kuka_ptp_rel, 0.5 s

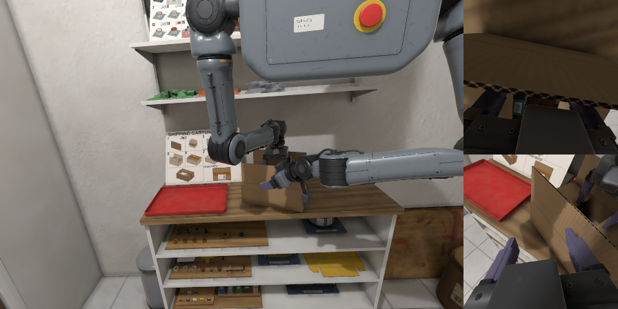R joints -18 18 -74 105 36 -19 -23, 199 116 170, 63 56 -53, 75 -61 24, 77. L joints -1 1 -24 92 3 -88 10, 407 99 109, 5 0 -100, -20 -98 -1, 94. Torso joints 699. Base. Camera -547 89 545, 92 21 -34, 20 -98 -7

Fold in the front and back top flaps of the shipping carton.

R: PTP_REL {A1 2.20, A2 0.76, A3 2.10, A4 1.05, A5 -2.78, A6 -2.42, A7 1.94}
L: GRIP(93.9)
